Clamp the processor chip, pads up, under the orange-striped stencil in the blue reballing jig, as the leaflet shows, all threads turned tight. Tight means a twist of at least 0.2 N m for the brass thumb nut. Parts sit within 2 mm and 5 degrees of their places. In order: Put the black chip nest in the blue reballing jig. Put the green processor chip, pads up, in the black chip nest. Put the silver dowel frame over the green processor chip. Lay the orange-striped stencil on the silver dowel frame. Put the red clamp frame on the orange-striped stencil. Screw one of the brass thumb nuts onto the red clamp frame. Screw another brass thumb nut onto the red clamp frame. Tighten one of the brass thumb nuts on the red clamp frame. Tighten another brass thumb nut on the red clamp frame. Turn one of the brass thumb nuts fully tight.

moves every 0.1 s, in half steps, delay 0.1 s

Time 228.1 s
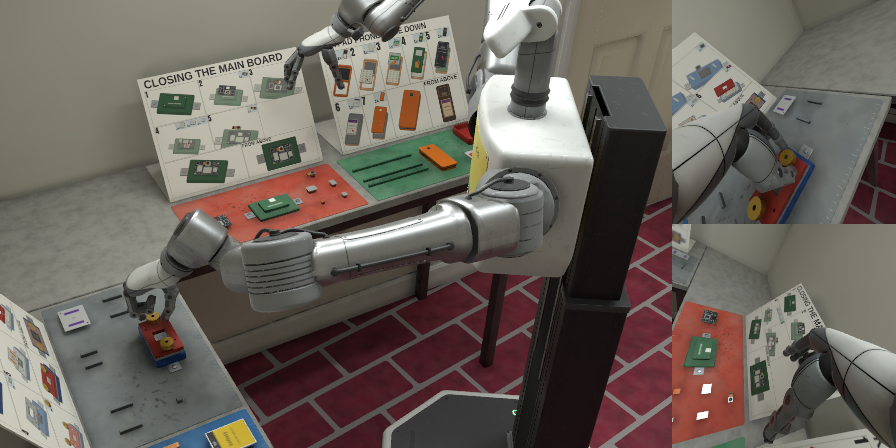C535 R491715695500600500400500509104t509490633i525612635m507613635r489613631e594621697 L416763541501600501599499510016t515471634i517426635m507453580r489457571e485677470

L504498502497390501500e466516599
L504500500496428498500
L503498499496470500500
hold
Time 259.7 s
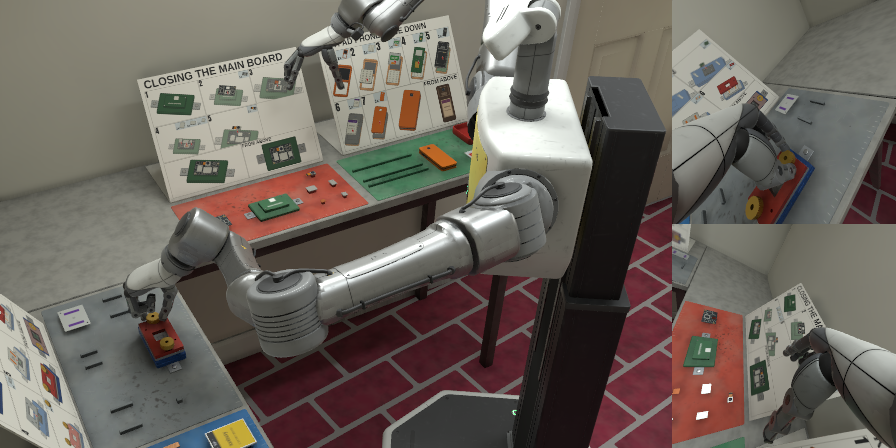C535 R491715696500600500400500509104t509490633i525612635m507613635r489613631e594621696 L416763542500600501600500504008t516467634i517432636m507452575r489457566e487694467

Lt503472489m500500497r500499497
L503496495t503471489m500500497r500499497
L503492495t503472489m500500497r500499497
L503490495t503471489m500500497r500499498
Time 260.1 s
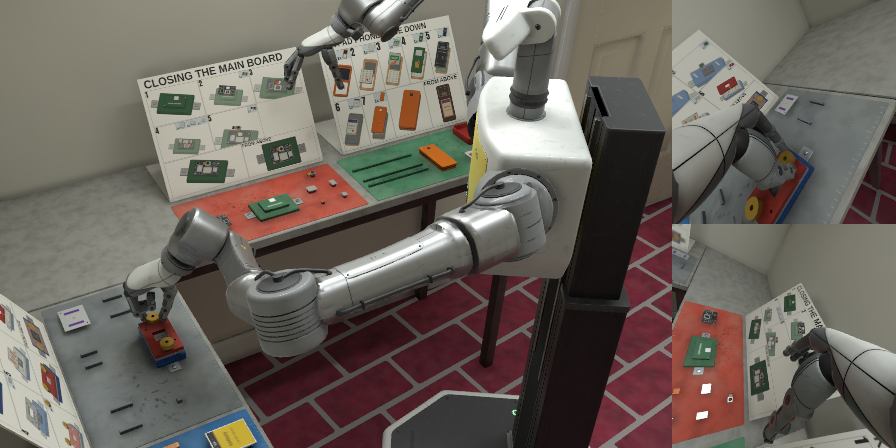C535 R491715696500600500400500509104t509490633i525612635m507613635r489613631e594621696 L416763542500600501600500504009t516467634i516432636m507452571r489456563e487694466

L503488497t503471488m500499497
Lt503471488r500498499
Lt503471488
Lt503472489
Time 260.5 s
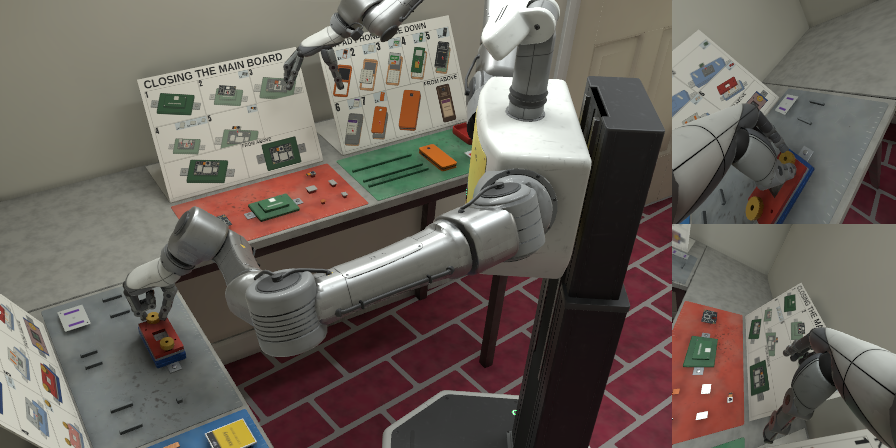C535 R491715696500600500400500509104t509490633i525612635m507613635r489613631e594621696 L416763542500600501600500504009t516467634i516432636m507451568r489453560e487694466

Lt503472489
Lt503472489
Lt503472489
L503488495t503472489
L503486495t503472489
L503482495t503472489
L503478495t503472489
L503478495t503472489
L505490494t502479491i505526488
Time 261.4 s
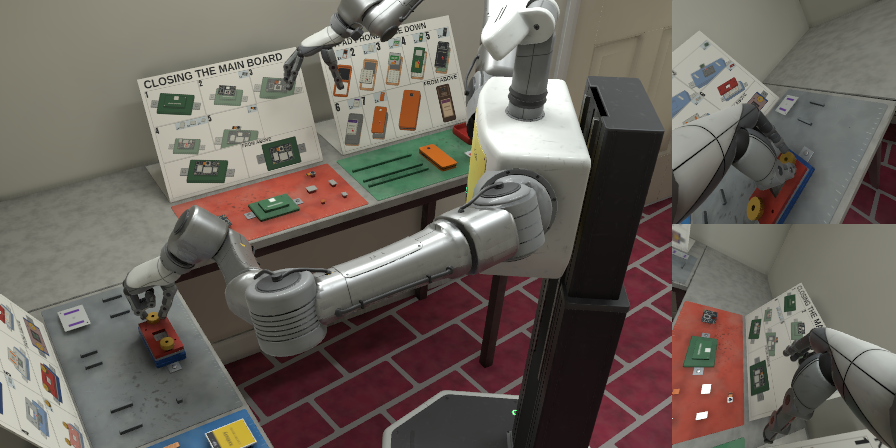C535 R491715696500600500400500509104t509490633i525612635m507613635r489613631e594621696 L415761542500600501600500504000t518454630i518444632m507451568r489453560e487692466

Lt501483493i504520490
Lt498510504i498491503m499502513r500503511
Lt499507504i499494503
Lt499504504i499496503
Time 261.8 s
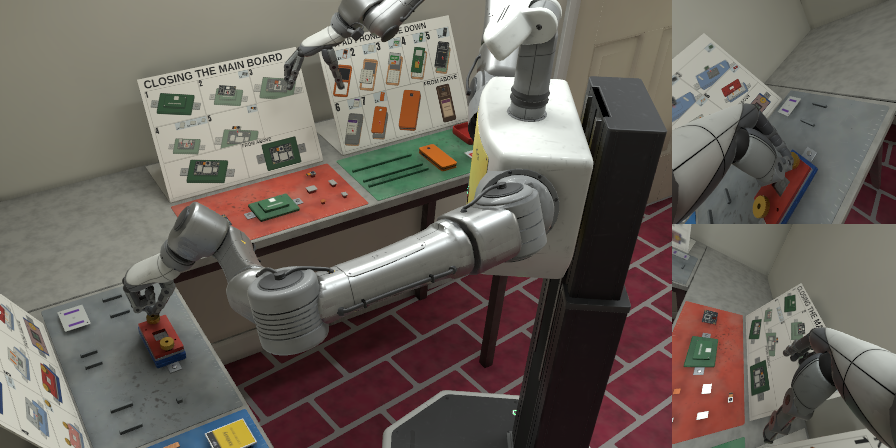C535 R491715695500600500400500509104t509490633i525612635m507613635r489613631e594621696 L416760541500600501600500504000t518455631i518444633m507453570r489455563e487692466

Lt500499501
Lt500496501i500503501
Lt501495500i501505500
L501492498500498500500t501495500i501505500
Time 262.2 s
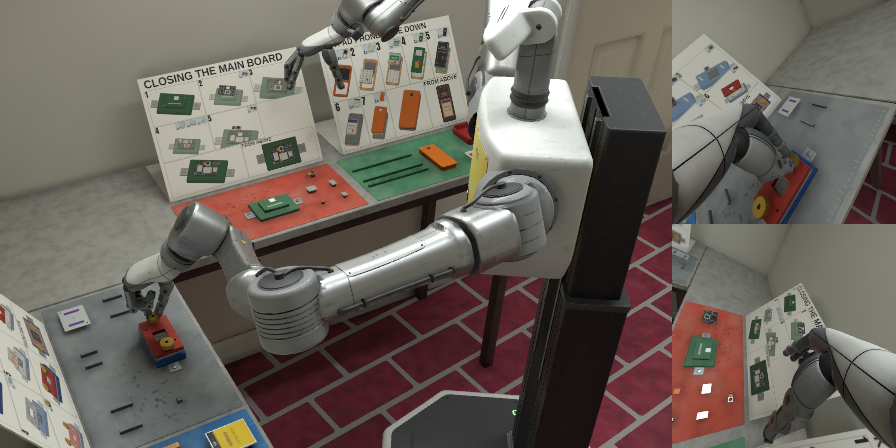C535 R491715696500600500400500509104t509490633i525612635m507613635r489613631e594621696 L416760542500600501600500504000t517458635i517441636m506453580r489456571e487692466

L503480499500496500500t501490496i502512496m500500499r500500499
L503478499500488500500t502478491i504523490m500500497r500500497
L503486499500476500500t502479492i504522491m500500496
L501494498500468500500t501488496i502512496r500500497
